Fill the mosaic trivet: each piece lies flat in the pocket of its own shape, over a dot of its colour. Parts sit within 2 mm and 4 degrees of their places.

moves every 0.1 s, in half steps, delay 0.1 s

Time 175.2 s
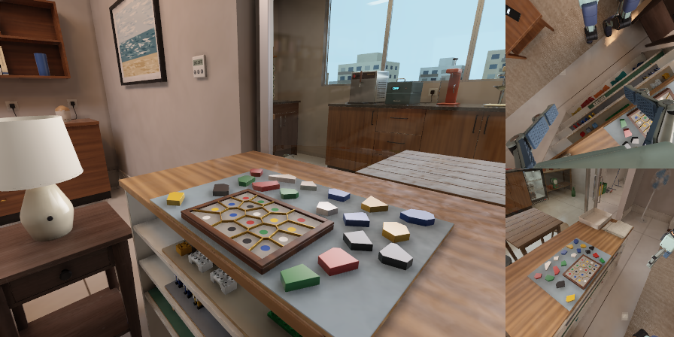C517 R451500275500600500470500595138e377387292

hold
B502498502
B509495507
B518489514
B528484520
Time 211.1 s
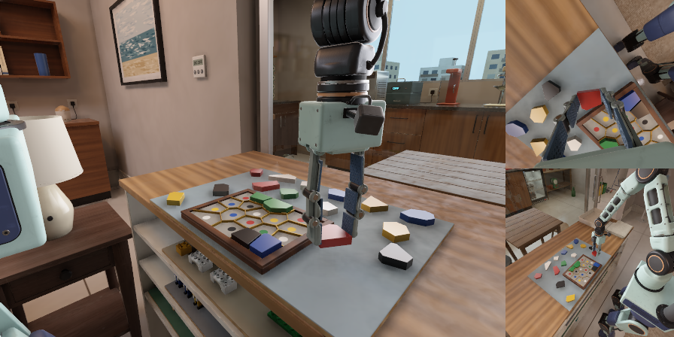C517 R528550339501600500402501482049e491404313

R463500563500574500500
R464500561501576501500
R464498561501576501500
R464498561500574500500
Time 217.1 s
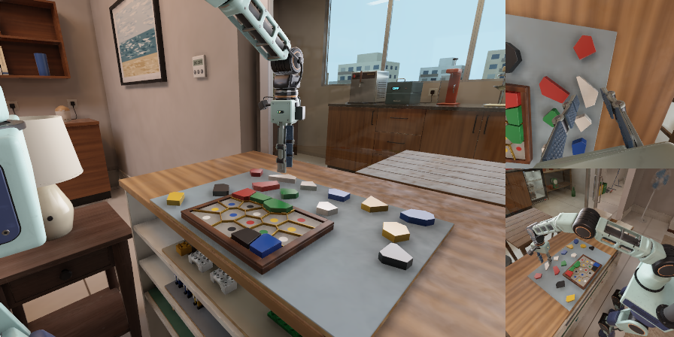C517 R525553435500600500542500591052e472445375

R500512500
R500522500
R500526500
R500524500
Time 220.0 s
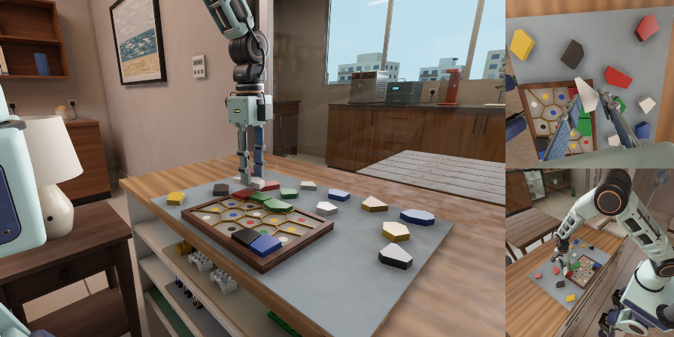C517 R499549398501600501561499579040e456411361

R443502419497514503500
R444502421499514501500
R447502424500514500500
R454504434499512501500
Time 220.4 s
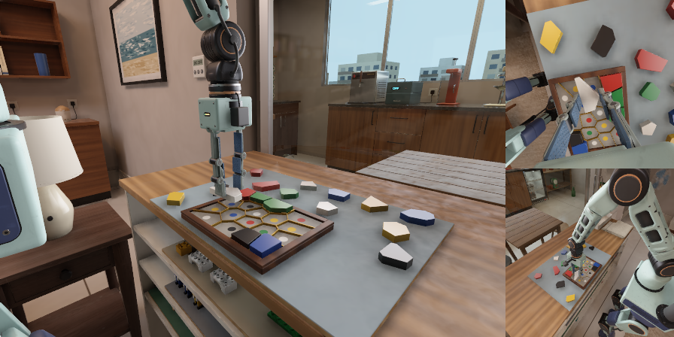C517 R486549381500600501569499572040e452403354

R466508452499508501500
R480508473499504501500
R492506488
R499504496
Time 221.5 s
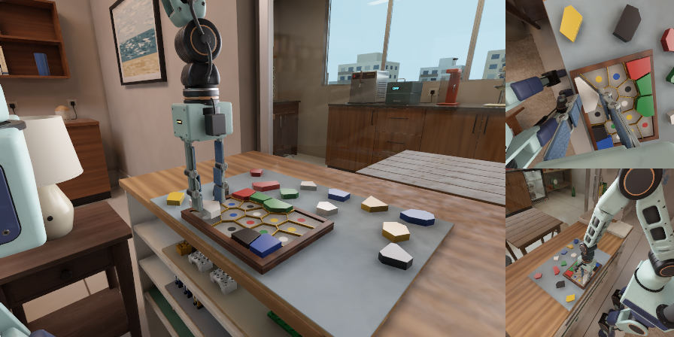C517 R478551370500600500574500567040e452399350

R497516503
R499518501
R500516500
R501512499500500500510
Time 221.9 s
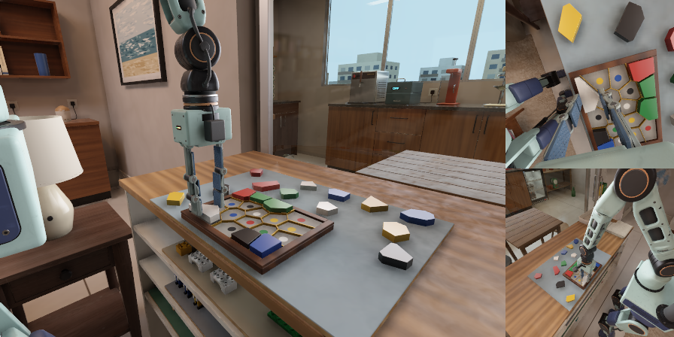C517 R478554370500600500575500567040e453402352

R500506500500500500508
hold
hold
hold
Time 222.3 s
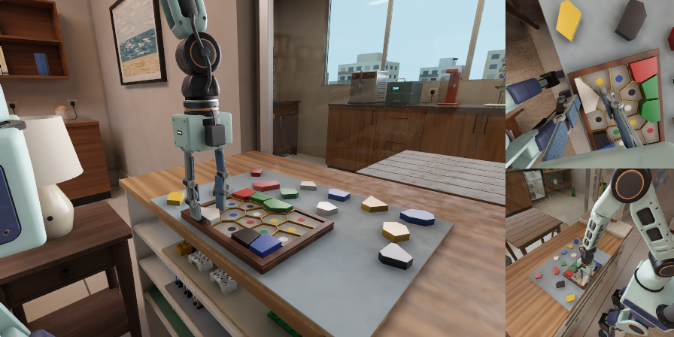C517 R478556370500600500575500567048e454403353

hold
R500490500
R503482500
R517480506500506500500
R535484514500514500515
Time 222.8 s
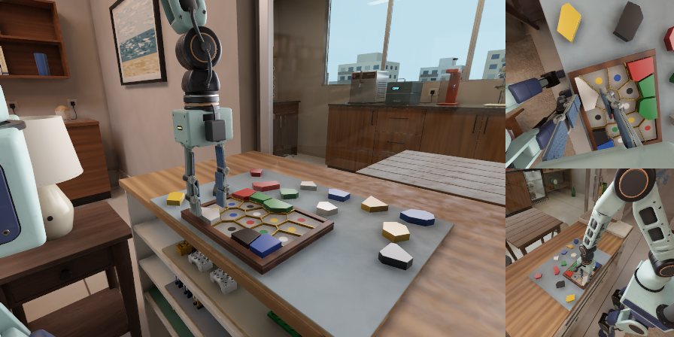C517 R479553371500600500576500565048e453401352

R562490524500524500500
R581494531500530500500
R591498535500534500500
R592500537500536500500
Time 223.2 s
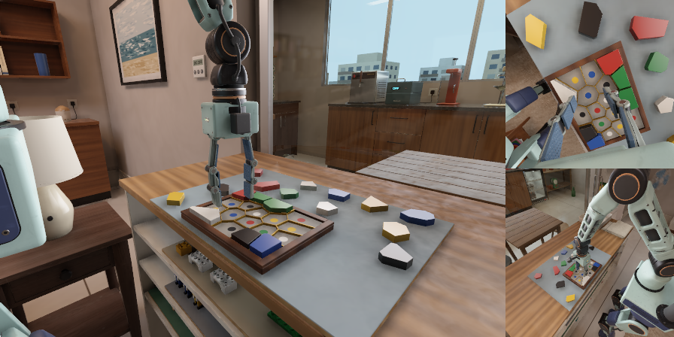C517 R493551376500600500586500551063e455403354

R594500538499536499500
R595500539500536497500
R594500538501536499500
R594500538501536499500
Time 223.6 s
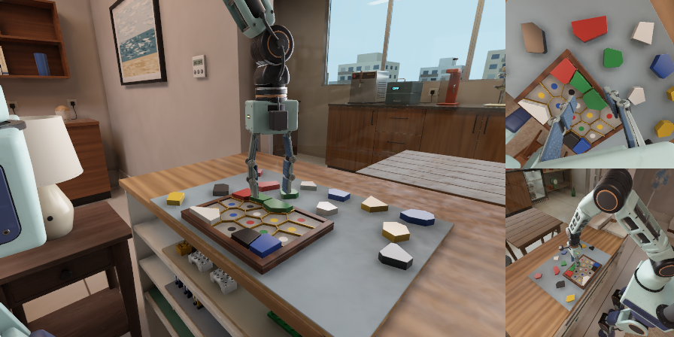C517 R513551384500600499597500526063e460412361

R595500537501534499500
R592500537501534499500
R592502537501536499500
R592504537501536499500
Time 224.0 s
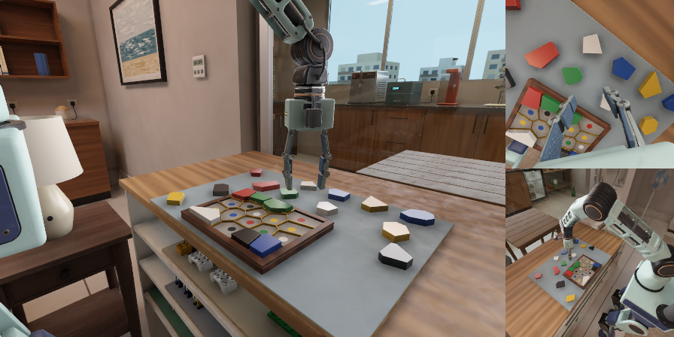C517 R536551392499600499600501496063e471428367

R588508535501532499500
R580508532501530499500
R556506524501522499500
R534502515503512497500
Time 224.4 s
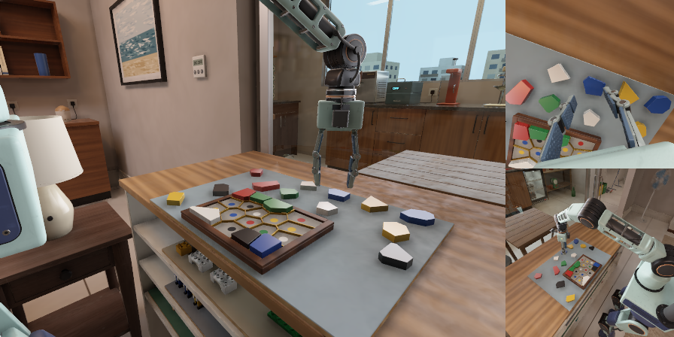C517 R552553398499600499597501475063e480439368

R515500508
hold
hold
R500500500500500500500
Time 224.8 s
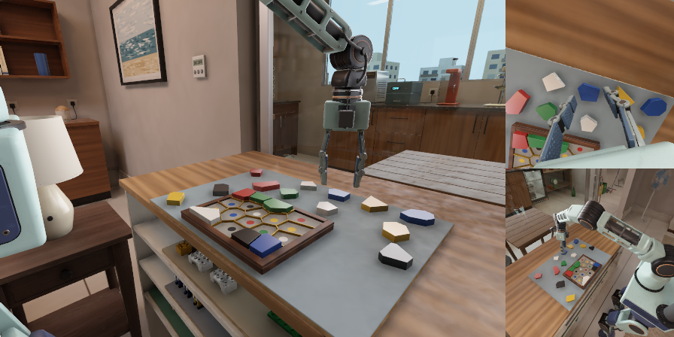C517 R555553399500600500596500472063e482443368

hold
hold
R499510499
R500522497500502500500
R500526497
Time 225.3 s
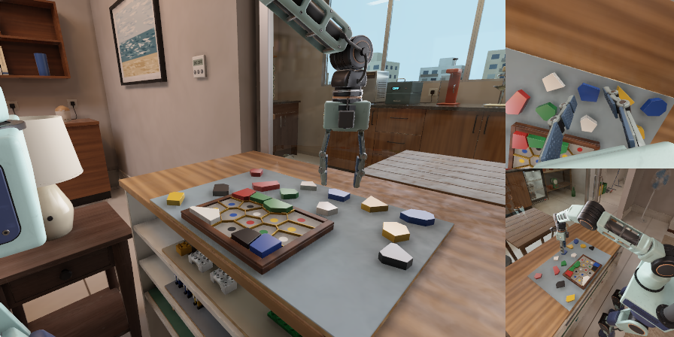C517 R554554399500600500596500472063e482443368

R500522500
R500514500
R500508500500500500479
R503504500
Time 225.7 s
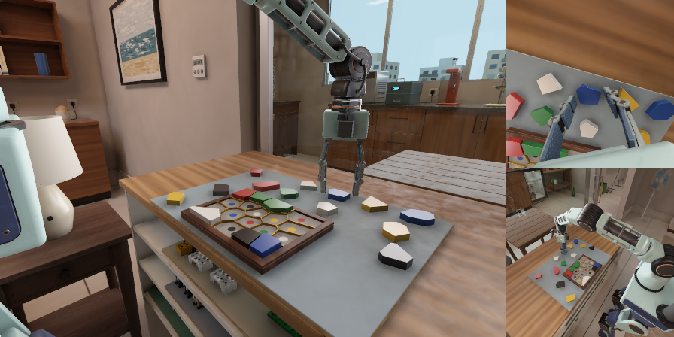C517 R554559399500600500596500471063e483446369

hold
hold
hold
hold
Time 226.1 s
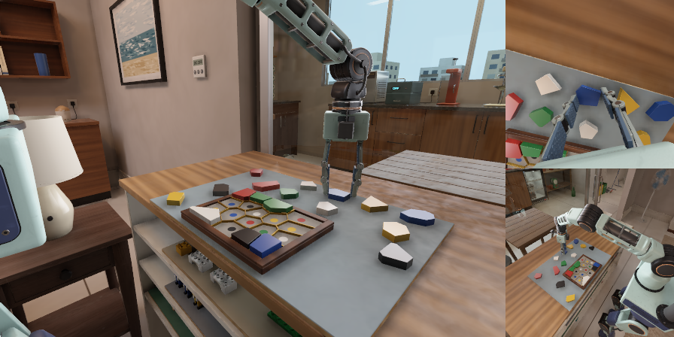C517 R555559399500600500596500471052e484447368

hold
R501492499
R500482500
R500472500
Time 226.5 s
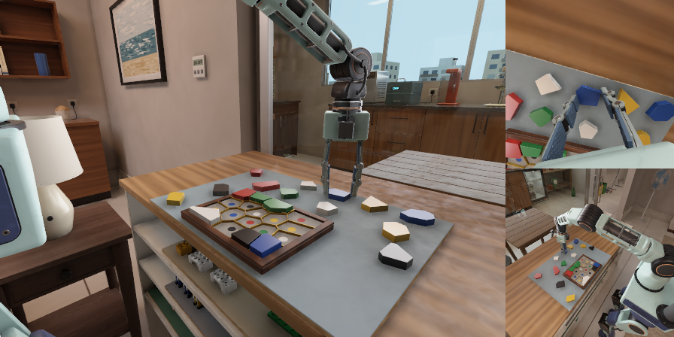C517 R555559399500600500596500471051e484446368

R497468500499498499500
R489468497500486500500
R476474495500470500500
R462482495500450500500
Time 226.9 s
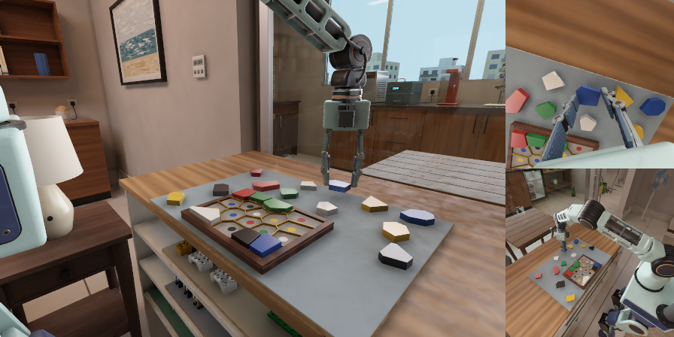C517 R554552399500600500597500475053e482441368

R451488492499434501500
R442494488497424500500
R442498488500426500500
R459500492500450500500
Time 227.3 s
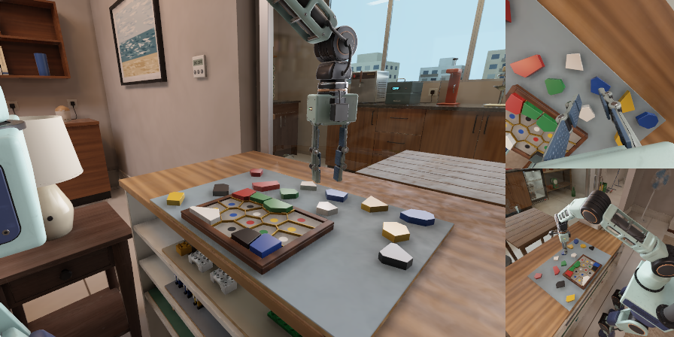C517 R544549397501600500598499521042e476431366

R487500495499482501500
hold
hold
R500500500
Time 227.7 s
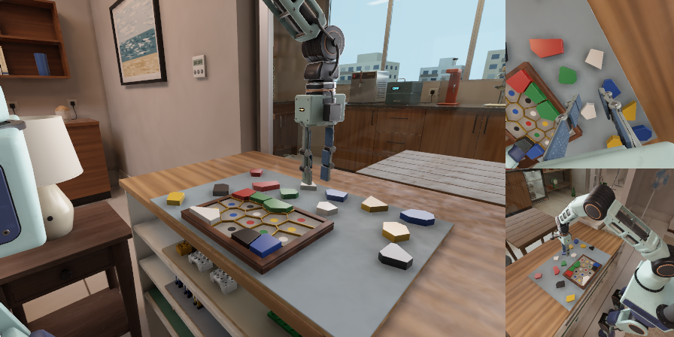C517 R539549396500600500590500543042e475427365

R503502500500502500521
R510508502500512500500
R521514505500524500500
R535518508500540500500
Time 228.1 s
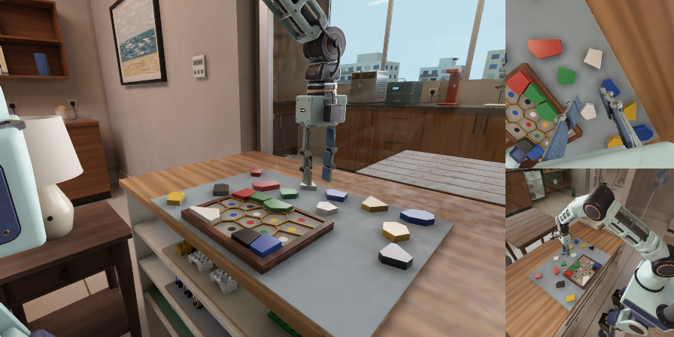C517 R540550396500600500592500539051e475428365

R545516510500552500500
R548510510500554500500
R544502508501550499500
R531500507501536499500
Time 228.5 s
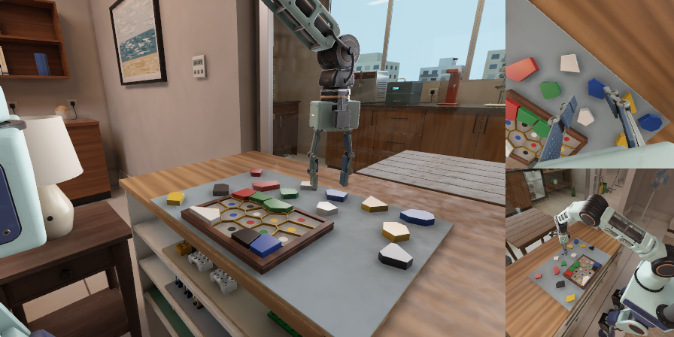C517 R549553398500600499600500505063e480437367

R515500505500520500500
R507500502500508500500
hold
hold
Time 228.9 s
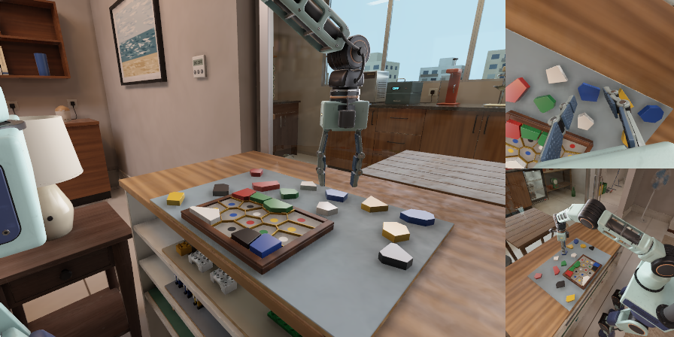C517 R553553399500600499599500486063e482441368

hold
hold
R500510500
R500522497
R500526497
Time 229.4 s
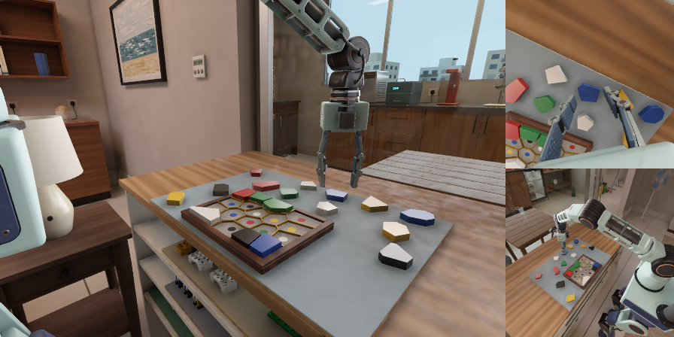C517 R553555399500600500599500487063e482441368

R501524499
R500516500
R500508500500502500479
hold
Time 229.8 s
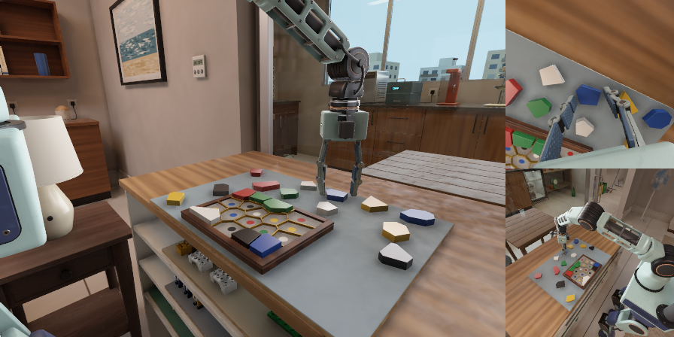C517 R553559398500600500599500486063e483444368

R503500500
hold
hold
hold
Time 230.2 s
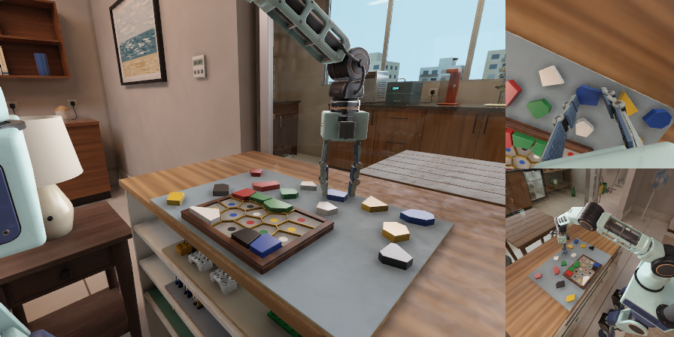C517 R553559398500600500599500486052e483445368

hold
hold
R500492500
R500482500
R500472500
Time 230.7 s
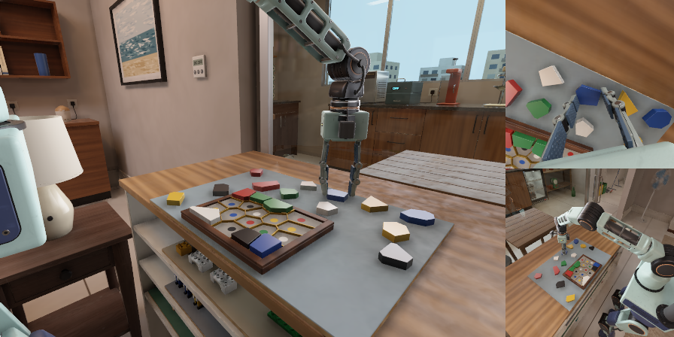C517 R553559398500600500599500486051e483444368

R497468500500498500500
R489470497500486500500
R479474495500472500500
R463482493500452500500
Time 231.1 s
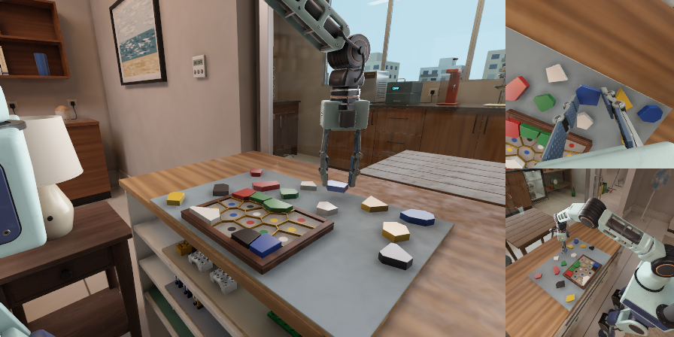C517 R552552398500600500600500490051e482439367

R451488492500436500500
R444494490499430501500
R441498490499428501500
R442500488499428501500
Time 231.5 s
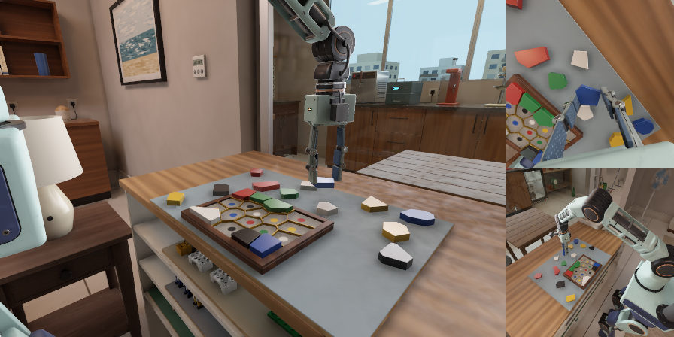C517 R543549396500600500594500534051e477429365

R442500488500426500500
R442498488500426500500
R442498488499428501500
R442500488499426501500
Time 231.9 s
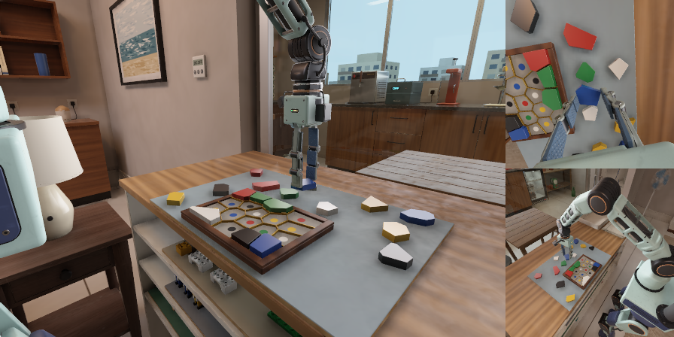C517 R528549394501600500557500582051e472418360

R442500488499424501500
R442500488499426501500
R442500488499428501500
R441500490499426501500
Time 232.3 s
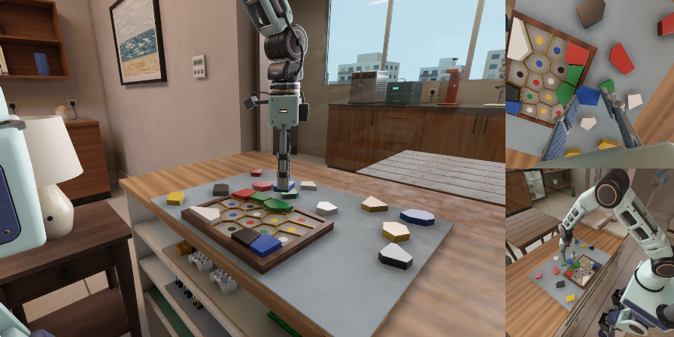C517 R517549392500600500511500599051e471413356

R444500490501426501500
R442500488501426501500
R442500488499428501500
R444498490499428501500
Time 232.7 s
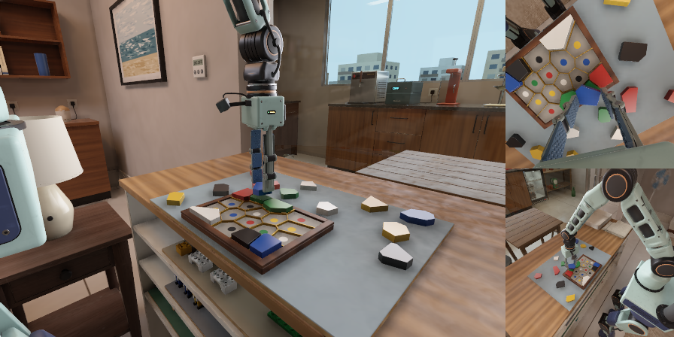C517 R503549389500600500450500586051e469407351

R444500490500428500500
R445502489500430500500
R451506492500438500500
R466508493499458501500
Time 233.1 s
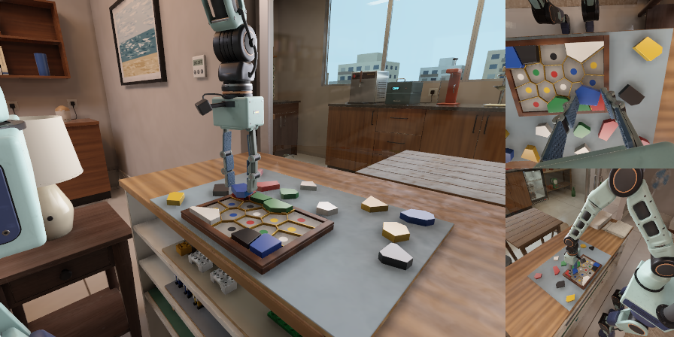C517 R492549388500600500415500553051e467404348

R480508494499474501500
R490506498
R497504500
R500502500500500500500
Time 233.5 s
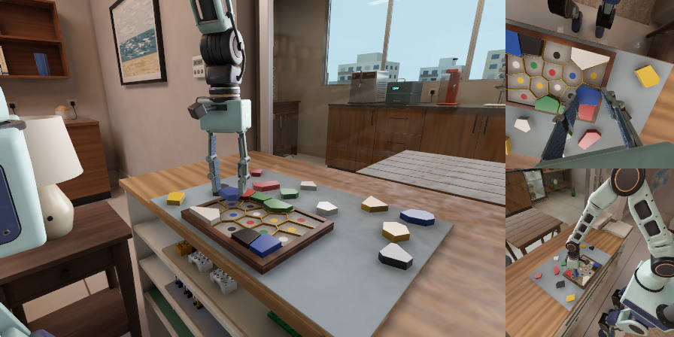C517 R487551387500600500405500533051e467404348

hold
R500500500
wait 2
R501504501
R501510501500502500500
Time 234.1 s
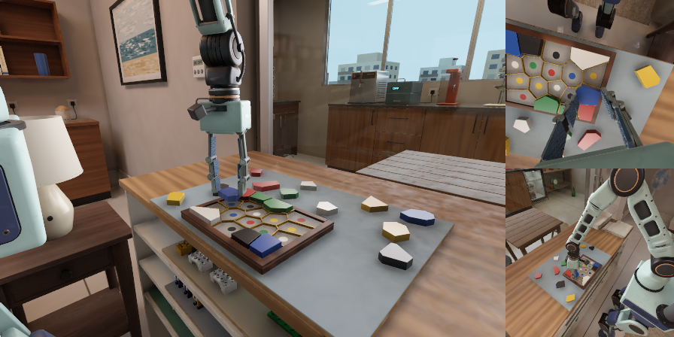C517 R487551387500600500405500533051e467404349

R501514501
R500516500
R500516500
R500512500500500500510
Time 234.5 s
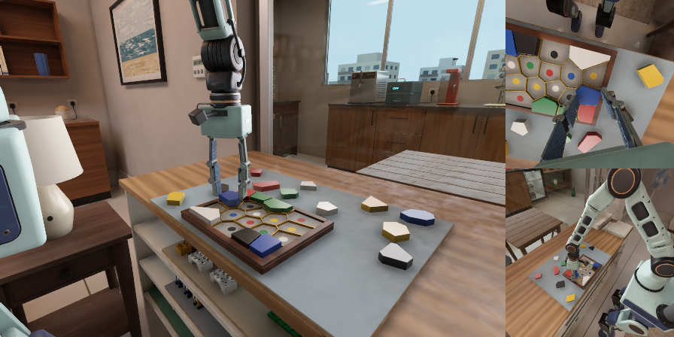C517 R487554387500600500406500533051e468406350

R501506501500500500508
hold
R500500500
hold
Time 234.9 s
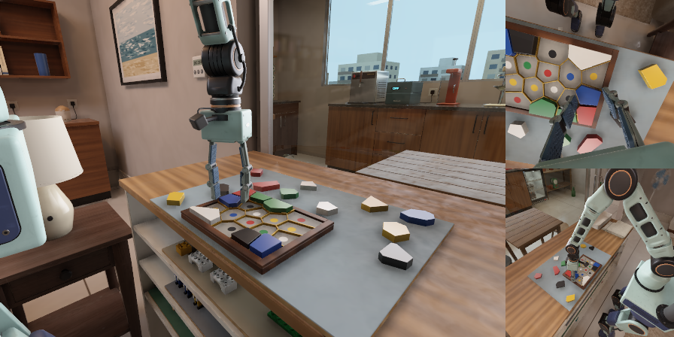C517 R487556387500600499406500533059e469408351

hold
R500492500
R499482501501498499500
R495480513501494499500
R491482525500490500493
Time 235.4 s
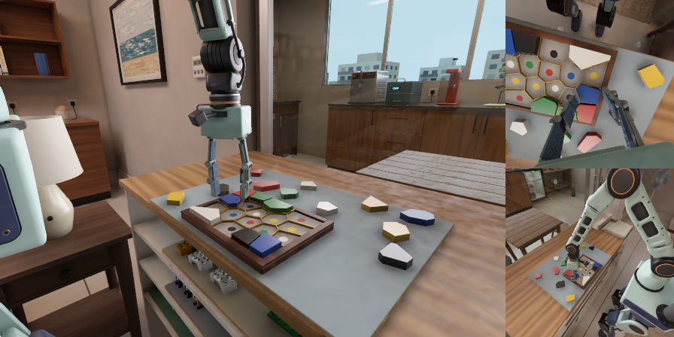C517 R487553387501600500405500532059e468406350

R486488543499482501500
R483494558500474500500
R478502564500472500500
R477504566500472500500
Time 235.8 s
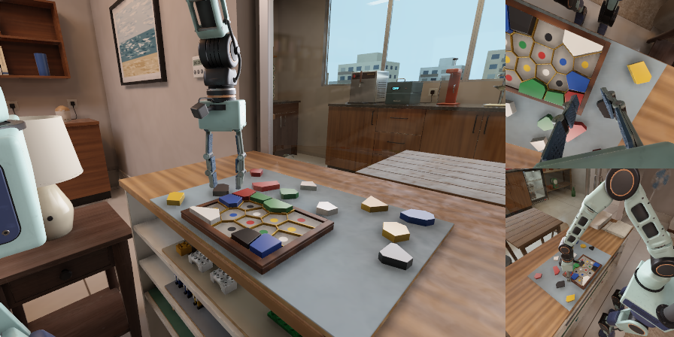C517 R484551398500600500402500518053e466407352

R480506563500472500500
R483506558501474499500
R488506539501482499500
R492504524501490501500
